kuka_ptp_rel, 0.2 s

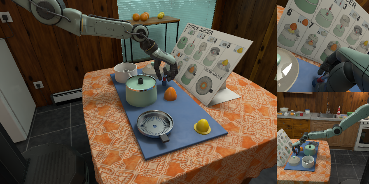R joints 6 39 38 -8 -41 13, 810 -80 57, 0 0 -100, 97 -26 0, 21, tips 19 36 149, 31 76 150, 8 76 150, -13 48 80. Torso joints 734. Camera 472 -761 460, 23 81 -54, 95 -30 -4

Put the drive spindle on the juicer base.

GRIP(11.1)
SET_thumb({thumb_x 0.1, thumb_y 4.0, thumb_z 0.0})
SET_index({index_x 0.0, index_y -4.2, index_z 0.0})
SET_middle({middle_x 0.0, middle_y -5.0, middle_z 0.0})
